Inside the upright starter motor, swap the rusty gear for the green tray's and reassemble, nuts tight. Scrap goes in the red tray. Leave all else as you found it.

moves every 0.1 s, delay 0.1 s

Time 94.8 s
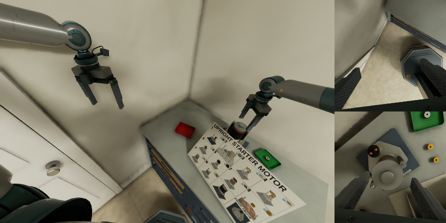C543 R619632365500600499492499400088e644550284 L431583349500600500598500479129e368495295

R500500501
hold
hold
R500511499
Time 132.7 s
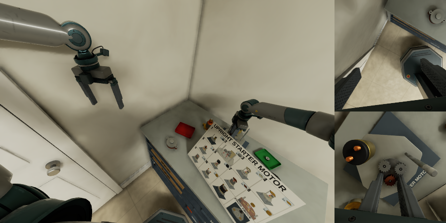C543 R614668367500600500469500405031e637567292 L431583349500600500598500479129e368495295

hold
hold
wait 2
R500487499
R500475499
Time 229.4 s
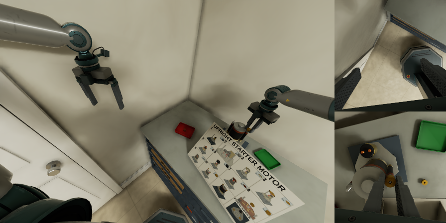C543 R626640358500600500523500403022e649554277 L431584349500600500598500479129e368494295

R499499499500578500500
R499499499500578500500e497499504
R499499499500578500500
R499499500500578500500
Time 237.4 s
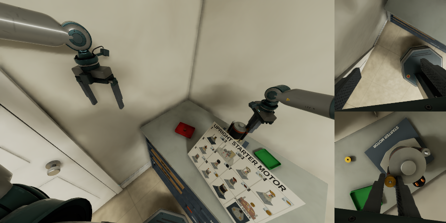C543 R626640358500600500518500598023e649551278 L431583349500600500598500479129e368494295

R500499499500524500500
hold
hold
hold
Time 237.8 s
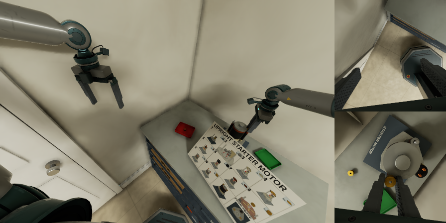C543 R626639357500600500544500590023e649550278 L431582349500600500598500479129e368494295

hold
R500499499500477500510
R500499499500454500500
R500499499500434500500
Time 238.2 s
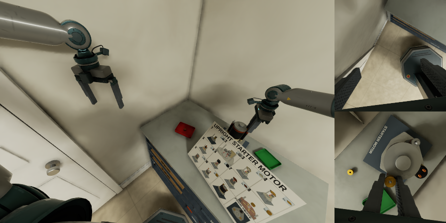C543 R626639357500600500535500594023e649550278 L431582349500600500598500479129e368494295

R500499499500426500500
R500499499500423500500e499502501
R500499499500422500500
R500499499500422500500
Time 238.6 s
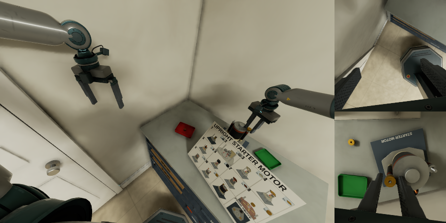C543 R626639357500600500460500592033e649551278 L431583349500600500598500479129e368494295

R499499499500425500500
R499499499501439500500
R499499499501457501500
R500499499500476500500
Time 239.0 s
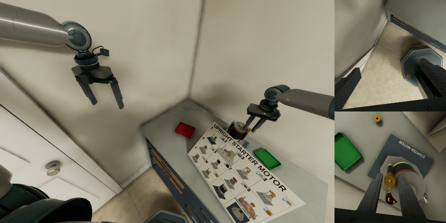C543 R626640357500600500408500540033e649552278 L431583349500600500598500479129e368494295

hold
R500499499500496500500
R500499499500499500467
hold
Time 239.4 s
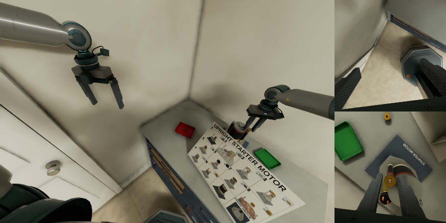C543 R626640358500600500403500526033e649553277 L431583349500600500598500479129e368494295

hold
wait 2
R499499499500504500500
R499499499500510500500
R499499499500524500500e498498502
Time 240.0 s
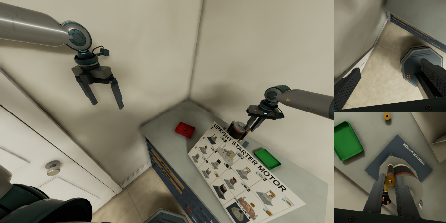C543 R626640358500600500403500526021e649553277 L431583349500600500598500479129e368494295

R499499499500537500500
R499499499500548500500
R499499499500553500500
R499499499500555500500
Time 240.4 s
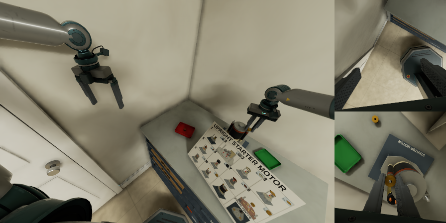C543 R626640358500600500417500555021e649552278 L431583349500600500598500479129e368494295

R499499499500553500500e498496502
R499499499500540500500
hold
hold
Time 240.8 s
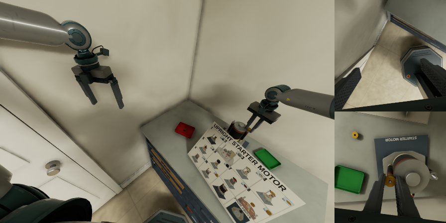C543 R626640358500600500458500591021e648551278 L431583349500600500598500479129e368494295

hold
hold
hold
R499499499500516500500
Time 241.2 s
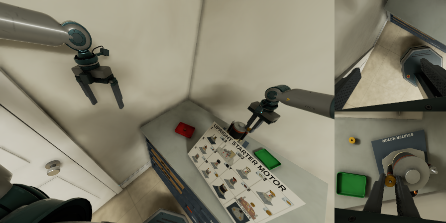C543 R626640357500600500466500594021e648551278 L431583349500600500598500479129e368494295

R499499499500528500500
R499499499500529500500
hold
hold
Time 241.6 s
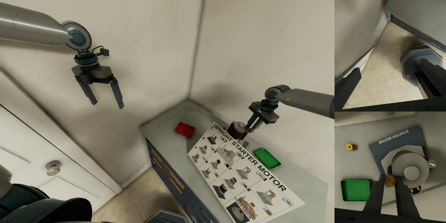C543 R626640357500600500485500599021e648551278 L431583349500600500598500479129e368494295

hold
hold
hold
R499499499501501500513
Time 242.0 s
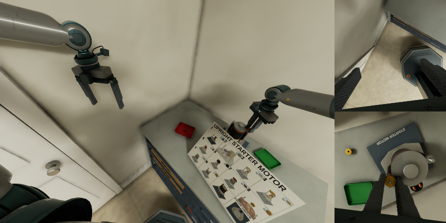C543 R626640357500600500492500600021e648551278 L431583349500600500598500479129e368494295

hold
hold
hold
hold
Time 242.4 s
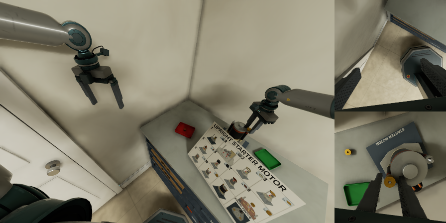C543 R626640357500600500493500600034e649551277 L431583349500600500598500479129e368494295

hold
hold
R500486499
R500474498500499500500
R500468493500496500500
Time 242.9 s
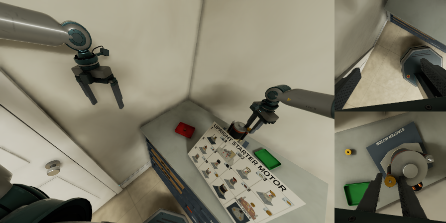C543 R626638357500600500493500600034e649551277 L431583349500600500598500479129e368494295

R499471485500491500503
R499481476500485500500
R498490469500480500500
R498498464499477500500
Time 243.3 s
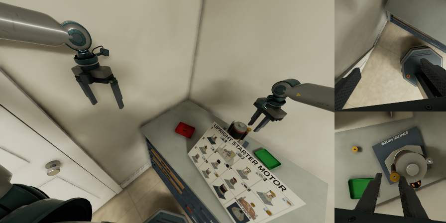C543 R626630353500600501483499599037e651547273 L431583349500600500598500479129e368494295

R498501462499475500500
R499502463500475500500
R498504464500474500500
R498507465500475500500e511502475
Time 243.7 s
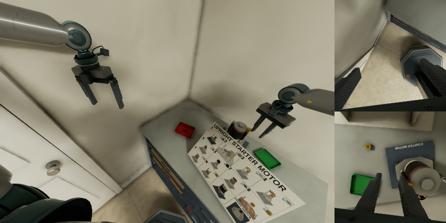C543 R625631342500600500458500591037e655547265 L431583349500600500598500479129e368494295

R498511465500475500500e509502478
R498518467499476500500e508505480
R498524470499476500500
R499528476499476500500
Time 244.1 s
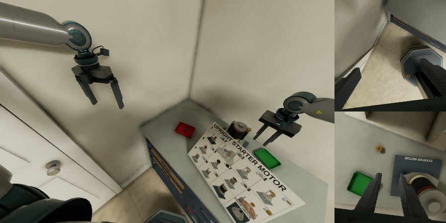C543 R625634332500600500435500576037e659548257 L431583350500600500598500479129e368494295

R499530480500476500500
R499531485500475501500
R499532487500475500500
R499533488500475500500
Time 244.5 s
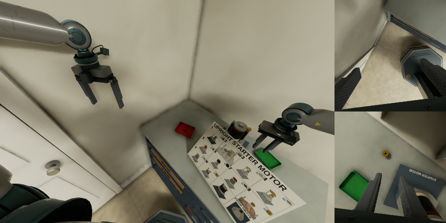C543 R625644326500600500418500557037e660551253 L431582350500600500598500479129e368494295

R499535488500475500500
R499536489500474500500
R499536489500474500500e499511503
R499536490501474500500
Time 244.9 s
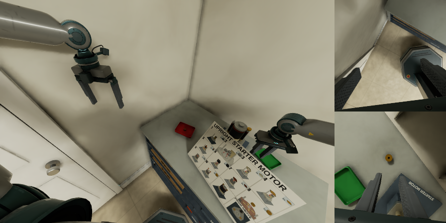C543 R625655323500600499405500532037e661556252 L431582350500600500598500479129e368494295

R499536490501475500500
R499536489500475500500
R499536489500475500500
R499536489500474500500
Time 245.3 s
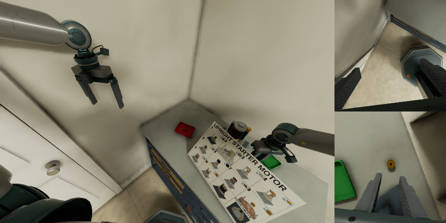C543 R624666320500600500400500505037e660560253 L431583350500600500598500479129e368494295

R499536490500475500500
R500532491500477500500
R499527492500481500500
R500518494501487500500
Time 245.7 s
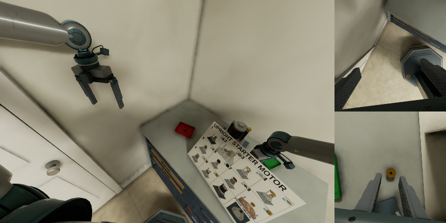C543 R624677317500600499402500479037e660564254 L431583350500600500598500479129e368494295

hold
hold
hold
hold
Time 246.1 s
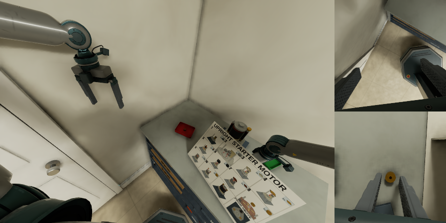C543 R624681316500600500404500471037e659566255 L431583350500600500598500479129e368494295

R499505499e498500505
R499510499
R499515499
R499515499
R499511499
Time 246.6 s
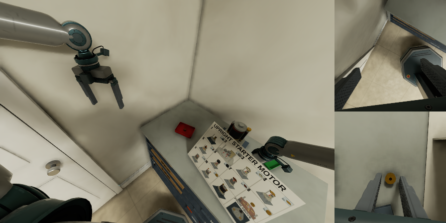C543 R624684316500600500404500471037e659567256 L431583350500600500598500479129e368494295

hold
hold
hold
R500499499500500500463
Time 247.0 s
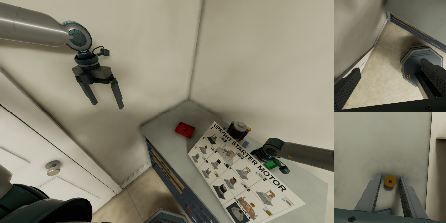C543 R624687316500600500404500471037e658569257 L431583350500600500598500479129e368494295

hold
hold
hold
hold
R499499499
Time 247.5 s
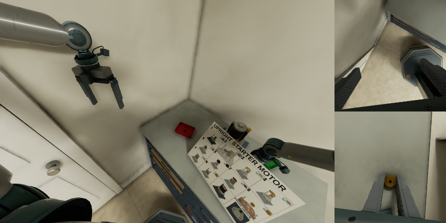C543 R624687316500600500404500471023e658569257 L431583350500600500598500479129e368494295

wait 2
R500486499
R500473499
R500458499
R499450499
R499446499e506477488
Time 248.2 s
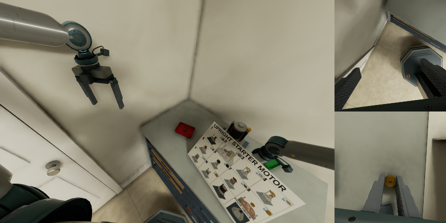C543 R624681316500600500404500471023e659566254 L431583350500600500598500479129e368494295

R499445499e506476487
R500445500e505475489
R500446501499499500500
R499451505499493500500
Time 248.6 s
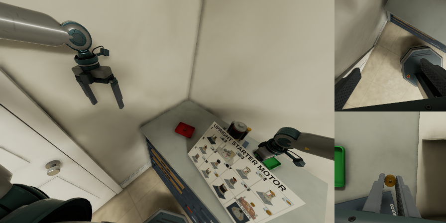C543 R624664316500600500404500471023e662559250 L431583350500600500598500479129e368494295

R497457509499486500500
R496463514500480500500
R496467517500477500500
R496469519500475500500
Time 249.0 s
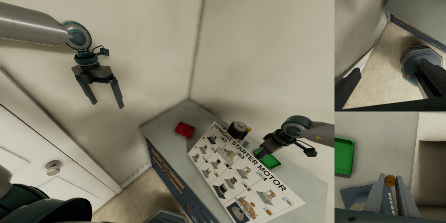C543 R624650319500600500408500460023e662553249 L431583350500600500598500479129e368494295

R496470519500474500500
R496471520500474500500
R496471521500474500500
R495471523500474500500e492487521
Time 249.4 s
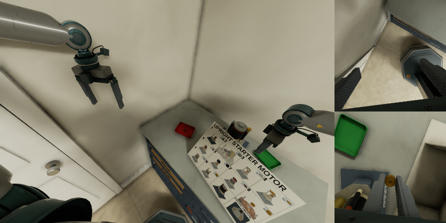C543 R623641325500600500422500437023e661550252 L431583350500600500598500479129e368494295

R494473526500474500500e490487525
R494478528500474500500e489488526
R494483529500475500500e488490527
R494489530501475500500
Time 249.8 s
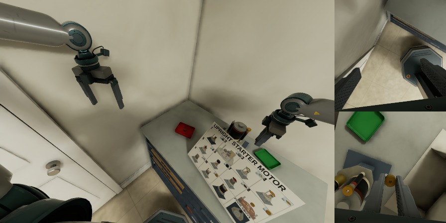C543 R621634333500600500443500418023e658547259 L431583350500600500598500479129e368494295

R494492531501474500500
R494496532501474500500
R493498534501473500500
R493499535500473500500
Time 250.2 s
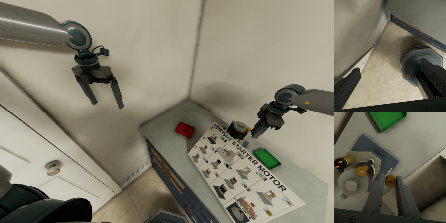C543 R620630343500600500467500405023e654545267 L431583350500600500598500479129e368494295

R493499536500473499500
R493499536501474499500
R493499535501474500500
R493499535501474500500
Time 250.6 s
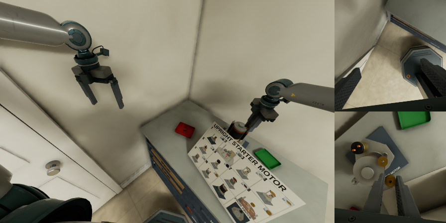C543 R618630354500600499496499400023e649545276 L431583349500600500598500479129e368494295

R493499534501473500500
R493500535501473500500
R493501535500473500500
R494502534500475500500
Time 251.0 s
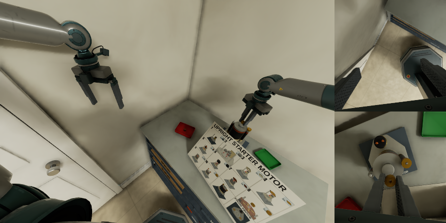C543 R615630365500600500524500403023e643547285 L431583349500600500598500479129e368494295

R494502530501477499500
R495502521501484499500
hold
hold
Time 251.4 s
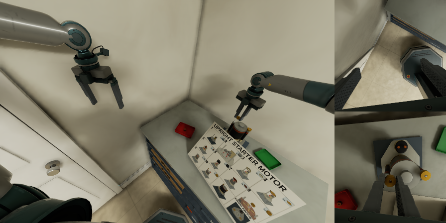C543 R614632375500600500548500412023e636549293 L431583349500600500598500479129e368494294

hold
hold
hold
hold
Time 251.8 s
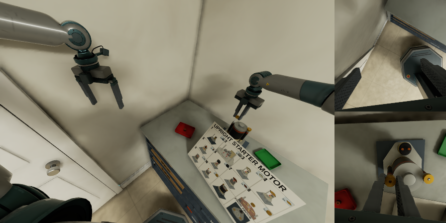C543 R613632376500600500550500414023e635549294 L431583349500600500598500479129e368494295

hold
R501499499
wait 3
R496501495
R492503493e499500501
R492507493e498502503
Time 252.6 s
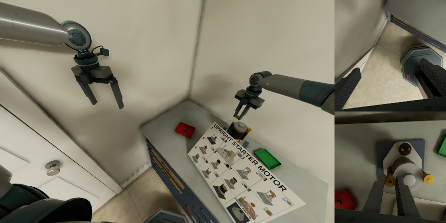C543 R613632376500600500550500413023e635549294 L431583349500600500598500479129e368494295

R494509495e497504504
R497512497500500501500e497505503
R499513498e497509504
R500513498e497508504
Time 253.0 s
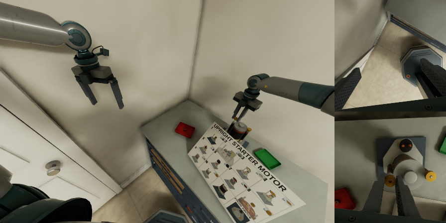C543 R611635375500600500550500413023e635550294 L431583349500600500598500479129e368494295

R500511498
R500508498
hold
hold
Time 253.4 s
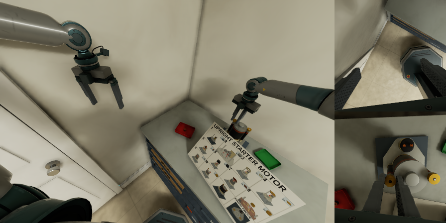C543 R611639375500600500550500413023e635552294 L431583349500600500598500479129e368494295

hold
hold
R501501499500477500500
R501501499500453500500
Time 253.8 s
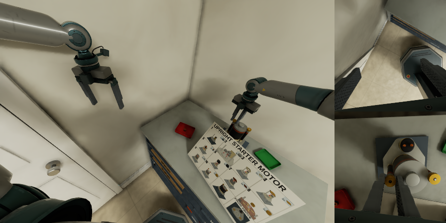C543 R611639375500600500551500414023e635552295 L431583349500600500598500479129e369494295

R501501499500433500500
R501501499500427500500
R500501498500436500500
R500500498500452500500
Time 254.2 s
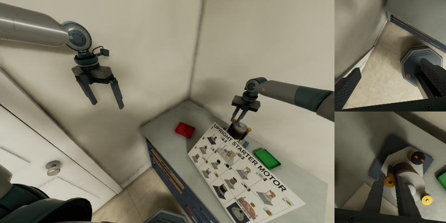C543 R611639375500600500592500460024e635553295 L431583349500600500598500479129e368494295

R500500498500490500500
R500500498500527500500e497498503 Le502501503
R500500498500556500500
R500500498500571500500
